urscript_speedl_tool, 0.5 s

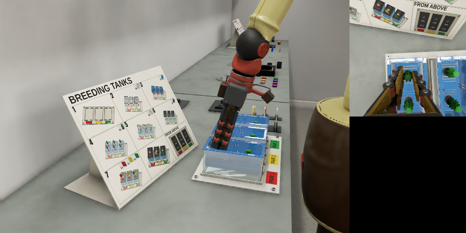R 129 381 837, -23 97 7, 31 1 95, 20. Base. Camera 479, 0 34 94, 100 1 0

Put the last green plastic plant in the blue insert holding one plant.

speedl(in_tool([-0.004, -0.003, 0.007, 0.00, 0.00, 0.00]), a=5)
rq_move(236)
set_base([0.000, 0.000, 0.000])
